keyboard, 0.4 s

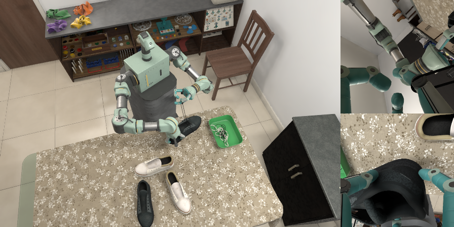R 11 1320 627, 12 98 17, -95 7 29, 88, tips 0 -45 146, 42 25 147, -53 30 146. L 21 1131 772, -76 0 -65, 16 97 -18, 10, tips 0 -1 146, 16 -10 109, -17 -9 108. Base. Camera 1564, -1 85 52, 100 1 0

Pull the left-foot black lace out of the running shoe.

R> x15 L> a4 r9 w6 thumb 0 1 0
